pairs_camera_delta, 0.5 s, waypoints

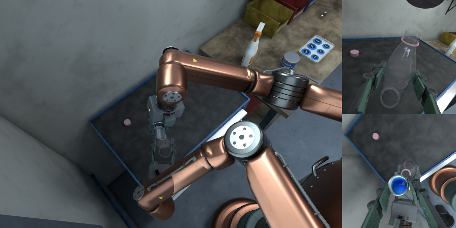R -41 49 785, -16 46 87, 95 -18 27, 42. L -31 124 929, 1 -66 75, 100 -1 -3, 61. Camera 985, -3 -47 -88

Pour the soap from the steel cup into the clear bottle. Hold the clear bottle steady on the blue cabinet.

R: position x=-2 y=+34 z=+23 rotation rx=-2.4 ry=+10.0 rz=+19.9 grip=-8 | L: position x=+0 y=+0 z=+0 rotation rx=+0.0 ry=-0.1 rz=-0.2 grip=-1
